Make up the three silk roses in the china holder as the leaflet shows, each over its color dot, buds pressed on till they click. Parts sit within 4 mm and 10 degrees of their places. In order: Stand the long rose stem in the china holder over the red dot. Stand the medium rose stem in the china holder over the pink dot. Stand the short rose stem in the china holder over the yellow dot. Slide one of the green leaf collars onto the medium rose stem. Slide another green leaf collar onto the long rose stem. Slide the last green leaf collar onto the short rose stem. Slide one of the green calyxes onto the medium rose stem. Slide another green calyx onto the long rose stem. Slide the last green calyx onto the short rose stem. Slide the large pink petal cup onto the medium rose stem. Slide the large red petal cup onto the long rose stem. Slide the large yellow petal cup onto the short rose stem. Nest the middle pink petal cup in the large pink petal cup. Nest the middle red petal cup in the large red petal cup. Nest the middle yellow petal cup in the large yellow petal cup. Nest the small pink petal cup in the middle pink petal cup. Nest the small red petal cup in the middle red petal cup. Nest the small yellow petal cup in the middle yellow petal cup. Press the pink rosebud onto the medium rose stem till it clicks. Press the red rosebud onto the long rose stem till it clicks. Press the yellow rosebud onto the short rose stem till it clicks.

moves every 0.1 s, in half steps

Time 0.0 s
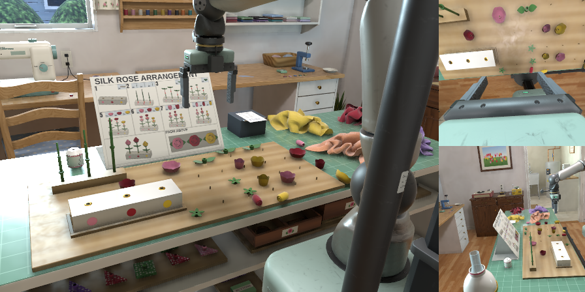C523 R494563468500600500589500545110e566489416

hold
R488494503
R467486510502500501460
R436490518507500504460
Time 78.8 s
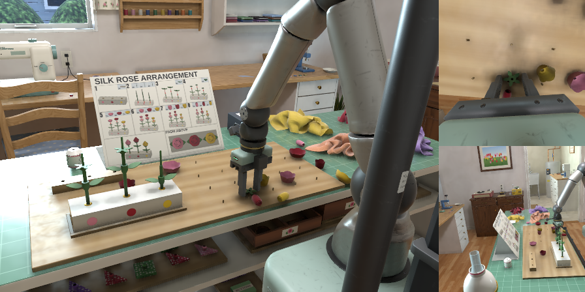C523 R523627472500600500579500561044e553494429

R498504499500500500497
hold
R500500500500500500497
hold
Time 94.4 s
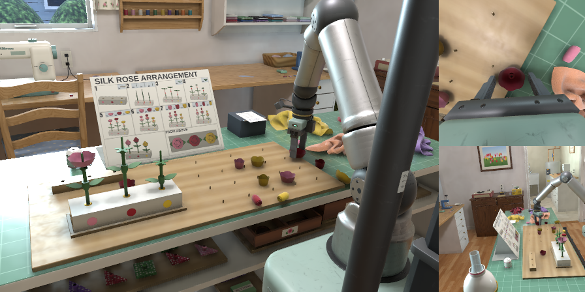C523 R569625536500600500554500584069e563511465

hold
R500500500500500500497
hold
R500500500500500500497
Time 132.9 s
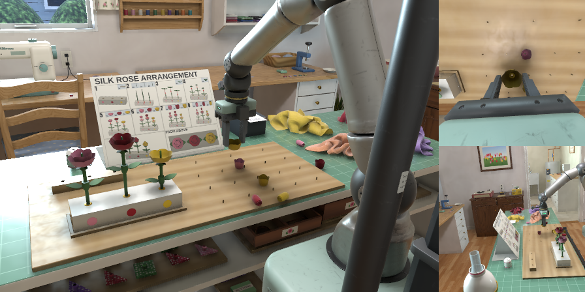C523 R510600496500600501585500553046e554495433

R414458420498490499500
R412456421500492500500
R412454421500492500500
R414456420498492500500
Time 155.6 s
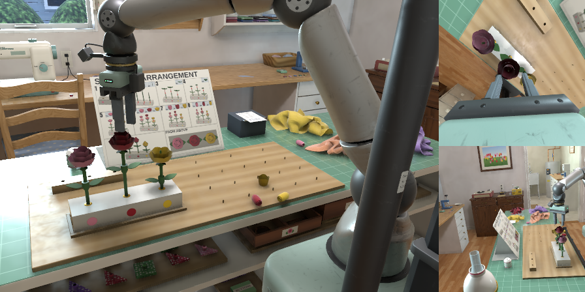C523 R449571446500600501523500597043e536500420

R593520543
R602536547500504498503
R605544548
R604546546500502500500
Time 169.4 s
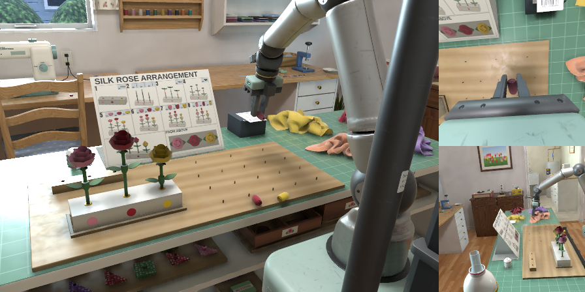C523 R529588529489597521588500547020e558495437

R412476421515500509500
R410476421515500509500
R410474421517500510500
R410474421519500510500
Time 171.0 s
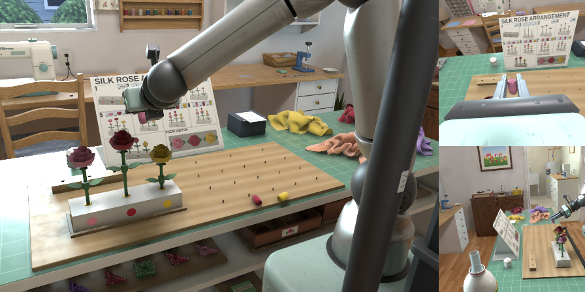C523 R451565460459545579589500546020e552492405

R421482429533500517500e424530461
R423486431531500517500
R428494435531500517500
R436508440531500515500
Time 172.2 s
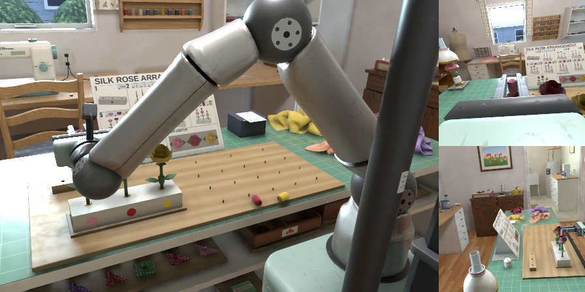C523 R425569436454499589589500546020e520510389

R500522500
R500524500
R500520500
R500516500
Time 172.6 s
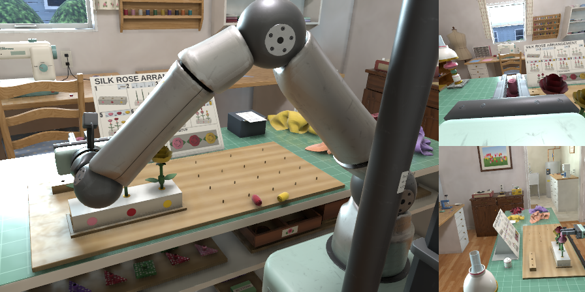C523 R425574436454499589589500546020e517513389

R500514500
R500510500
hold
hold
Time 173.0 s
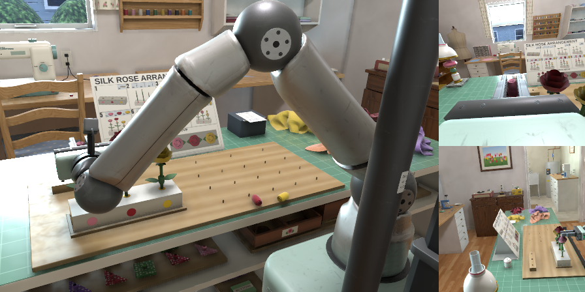C523 R424576436454500589589500546020e516514388

hold
hold
R500506500
R500512500
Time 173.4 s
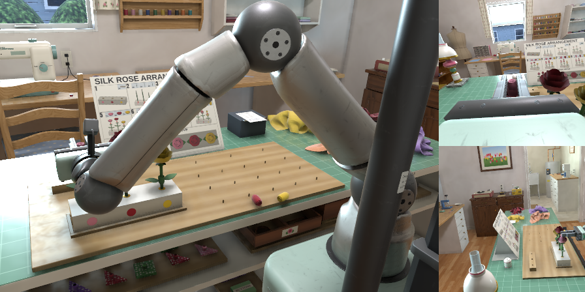C523 R424577436454499589589500546020e516514388

R500512500
R500516500
R500520500
R500524498497500497500
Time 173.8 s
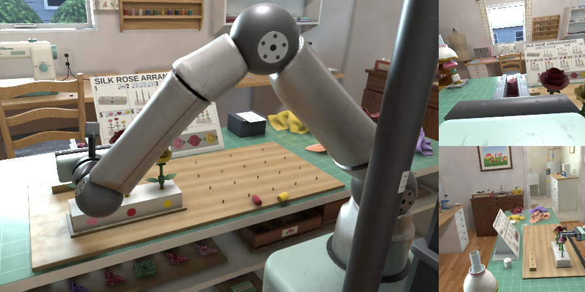C523 R425577436455498589589501545020e515515388

R500524498
hold
hold
R498514499
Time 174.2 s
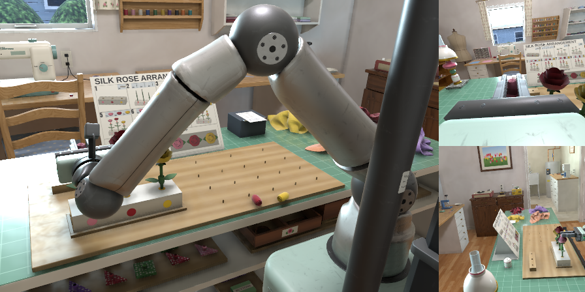C523 R425577436455497589589501545020e515515388

R498506499
R500498500
R500490500
R500490500
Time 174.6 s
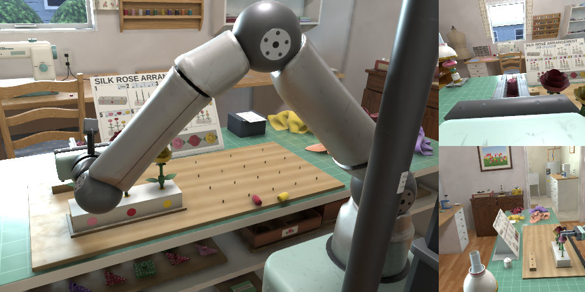C523 R424576436455500589589500545020e516514389

hold
hold
R500504500
R500508500
hold
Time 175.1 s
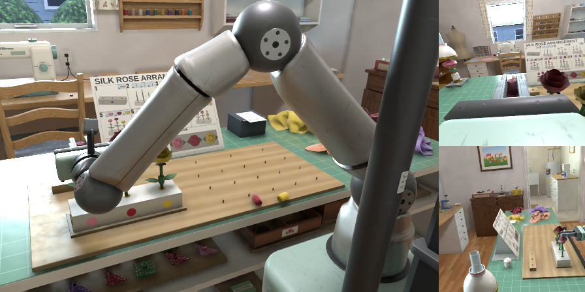C523 R424577436455500589589500545020e516514389

R500502500500500500512
hold
hold
hold
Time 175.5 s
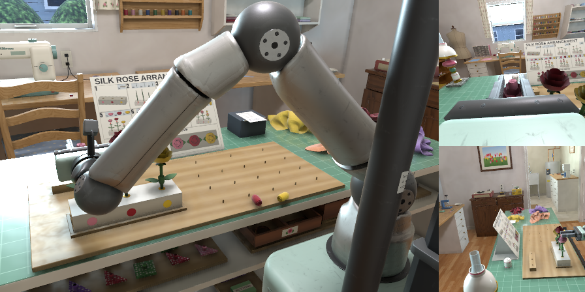C523 R424577436455500589589500545032e516514389

R500496500
R502472500498500499500
R511448501493502496500
R537446509481504490500
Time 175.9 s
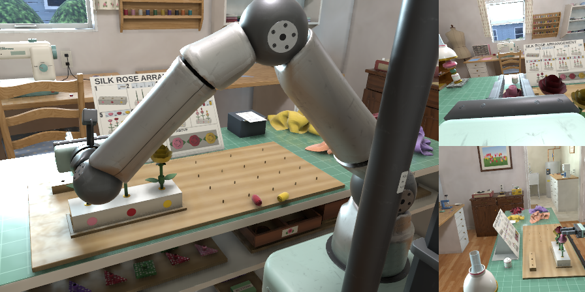C523 R425571436455503589589500545032e520510390

R564458517471506484500
R593482524465508482500
R608510527460508479500
R614528527458508480500
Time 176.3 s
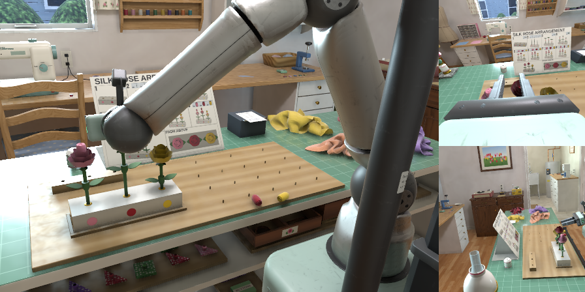C523 R444567440462531587591498541032e540496398

R616536527458508480500
R615538525460508479500
R617538524458508482500
R617538524458508482500
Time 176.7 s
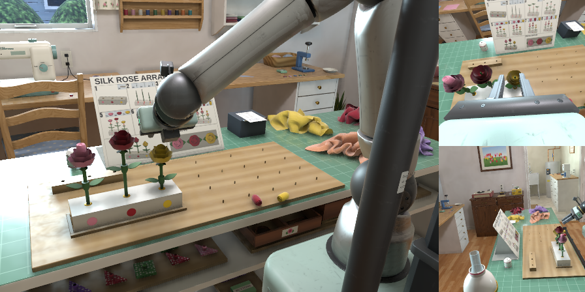C523 R470575446473561574593497536032e562489404

R617538522458508480500
R617538522455508478500
R617536522455508478500
R616538521456508480500e563500511
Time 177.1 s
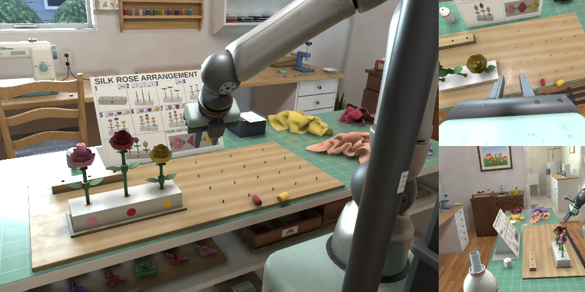C523 R496583451487585552594494533032e580488406

R612542518458508480500e548502513
R601550516460506481500
R588556513463504482500
R570566509467504483500
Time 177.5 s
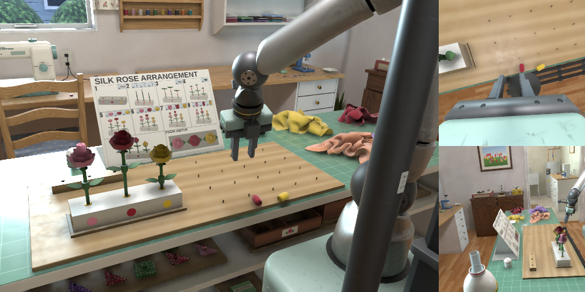C523 R518593455501597524594491531032e587488409

R553572507474504486500
R536574505479502489500
R525572502484502492500
R512564499490502494500
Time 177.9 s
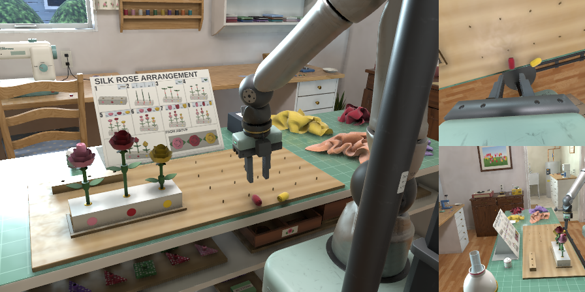C523 R527610456510599507594488531032e572488411

R506550499493500498500
R502528500
hold
hold
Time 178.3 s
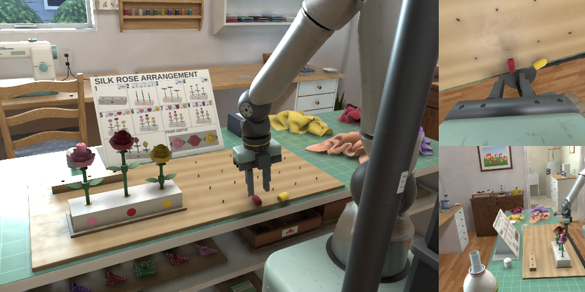C523 R527616456511599504594488532032e563489413

hold
R502524501500502500500
R505548503500504500500
R505550503
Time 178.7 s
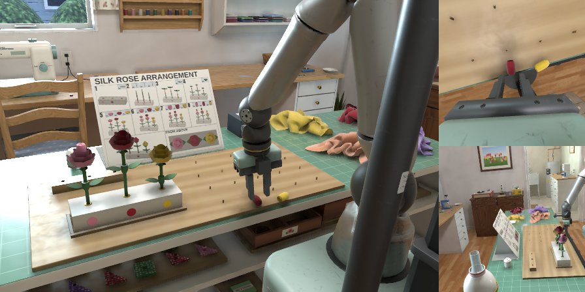C523 R528620456511599504594488531032e558491414

R504536501
R504520499
hold
R500500500
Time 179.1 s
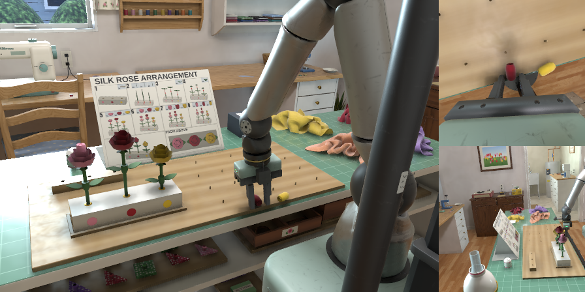C523 R529627456511599504595488530032e552492416

R498500500500500500496
hold
R500500500500500500496
hold
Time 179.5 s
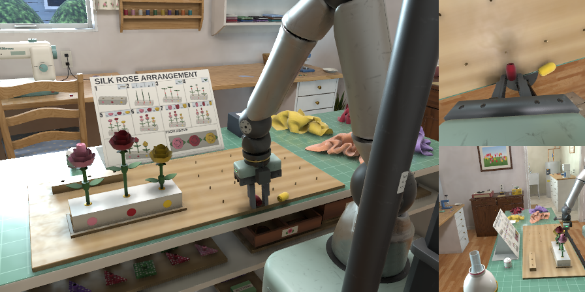C523 R528627456511599504595488530024e552492416

R500500500500500500496
hold
R500500500500500500496
hold
R500500500500500500496
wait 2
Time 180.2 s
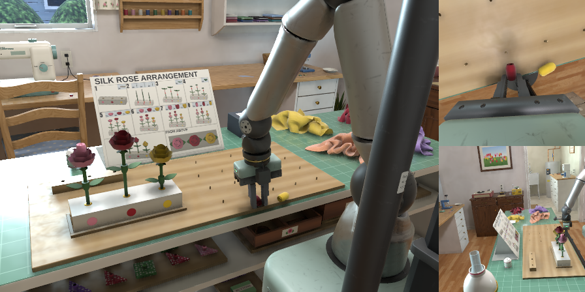C523 R528627456511599504595488530020e552492416

R498480500
R496458499498502499500
R490436494489508497500
R478422493478512495500
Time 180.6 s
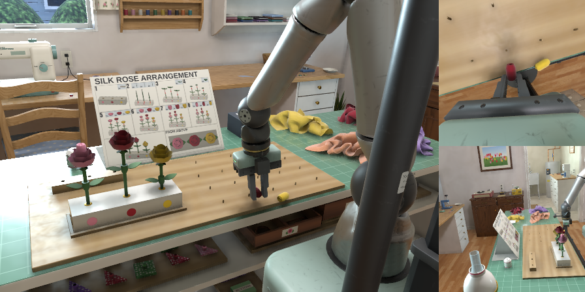C523 R527618455512599500595488528020e560490414

R453414487464520495500
R429410480451526496500
R410418479446530497500e429520522
R400426478442532500500
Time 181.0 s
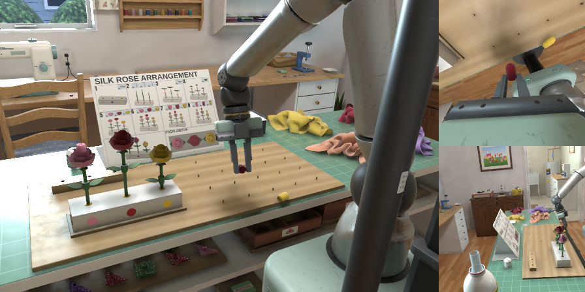C523 R516601452513595472598491516020e554492416

R389432478441534502500
R390434480442534506500
R388434480443534510500
R385432483443536512500
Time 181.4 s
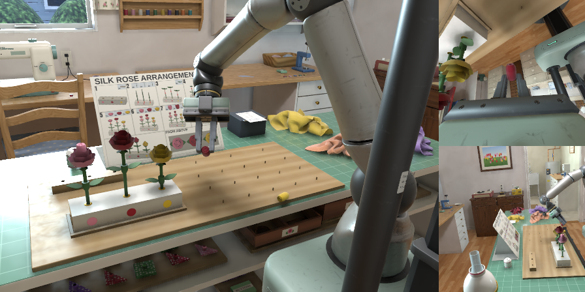C523 R490584447497571429600496491020e539499425

R383430486444536514500
R384430488444536516500
R386432489447536519500
R389436493450534523500e472524519
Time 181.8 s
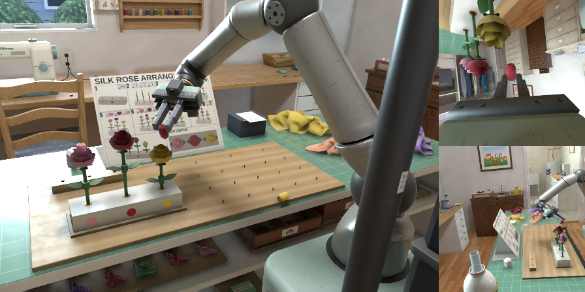C523 R465569444470536412594498467020e531505432

R398448495454532524500
R413468497460530522500
R440492500471524517500
R466514502482516511500
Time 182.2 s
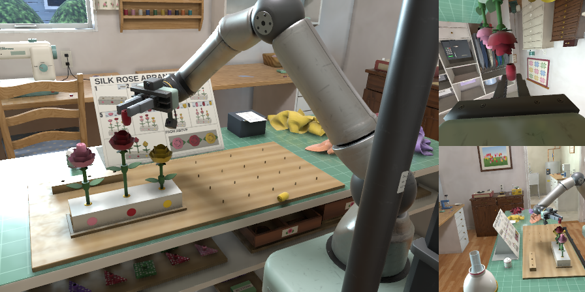C523 R447561443449505414586500449020e527510436

R484514502491508506500
R494506501497504503500
hold
hold
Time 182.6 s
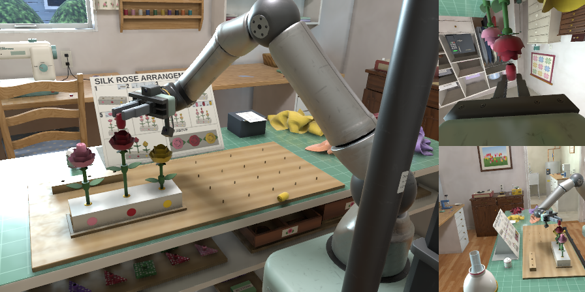C523 R445563443445500416584500445020e525511437

R500512500
R501522498
R501524498
R502520500
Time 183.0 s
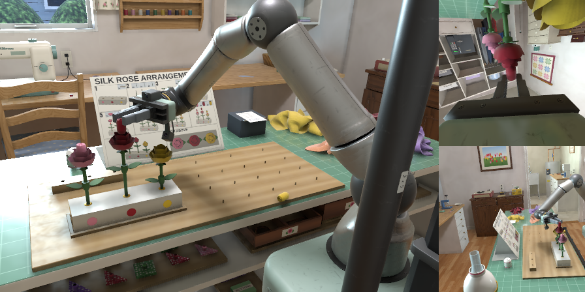C523 R445566443445500416584500445020e524512437

R500518500e501506514
R500516500e504504516
Re502502510
R500504500
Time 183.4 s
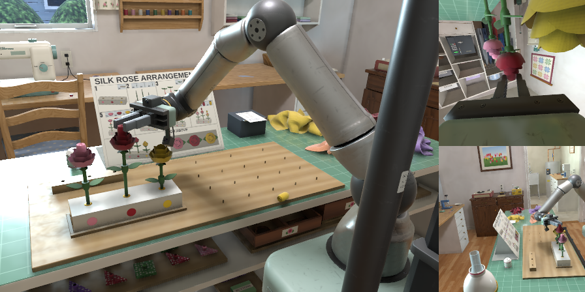C523 R445570443445500416584500445020e524513440

hold
hold
hold
R498506500
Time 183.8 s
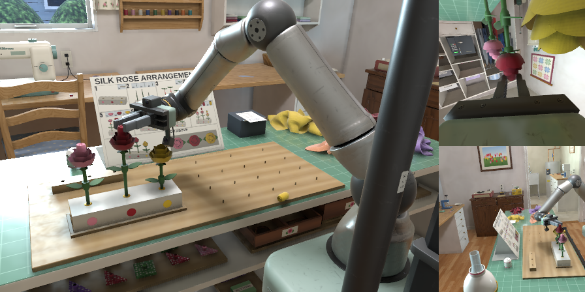C523 R445570443445500416584500445020e524513440

R498514500
R499518502
R500522502
hold
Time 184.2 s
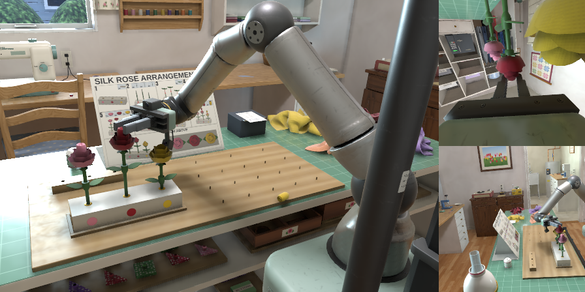C523 R445571443446498416584501445020e523515441

R500520500
hold
hold
R498512500
R498504500
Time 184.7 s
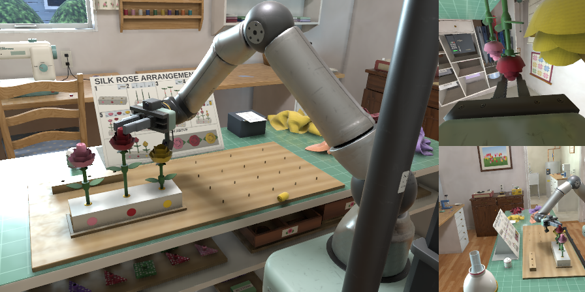C523 R445571443445498416584501445020e523515441

R500496500
R500490500
R500490500
hold
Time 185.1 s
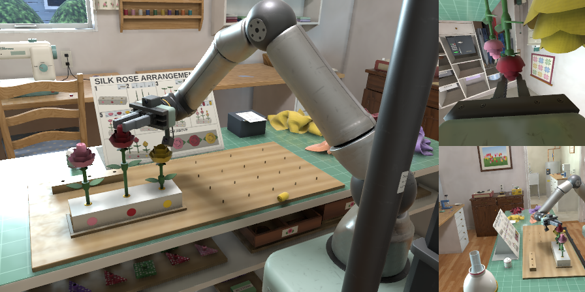C523 R445570443445500416584500445020e525513440

hold
R502504500
R502510500
hold
R500502500500500498512
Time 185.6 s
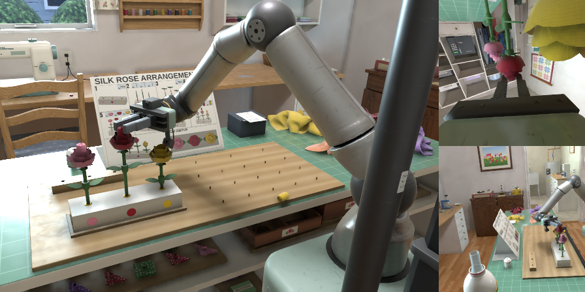C523 R445571443445500416584500445020e524514441

R500500500
hold
hold
R500496500
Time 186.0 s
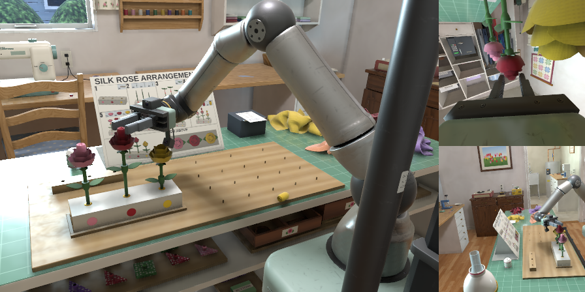C523 R445571443445500416584500445032e524514441

R504478501504500499500
R515464502509500496500
R547478507519502485500
R578504514531502476500
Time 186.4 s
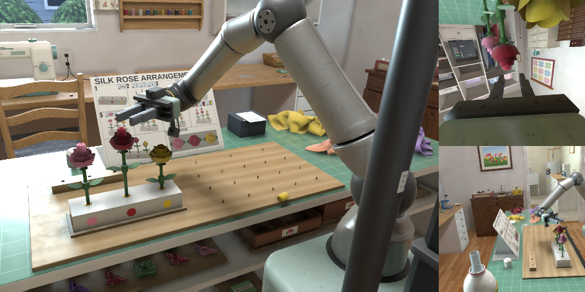C523 R449566444445509417583499445032e530508437

R603526518538502472500e561448456
R616544521542504469500
R621552522541504467500
R623554523541502465500
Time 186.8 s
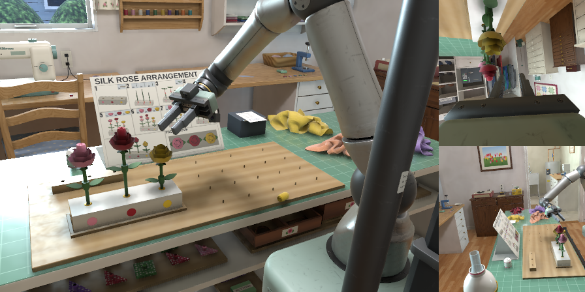C523 R474574448449545427581498442032e545497428

R622556525541502465500
R624554525543504465500
R626552524542504463500
R626552526539504459500
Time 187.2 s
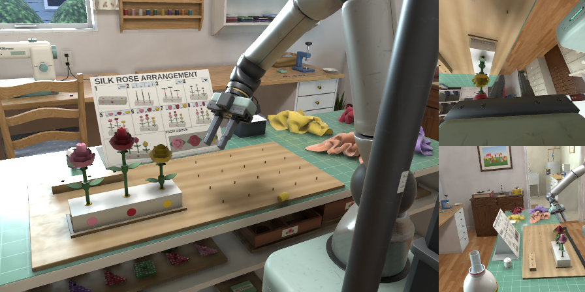C523 R501586454463576447578496438032e561491420

R625552529539506459500
R622552527539506459500
R613556523535506460500
R600562522532506461500
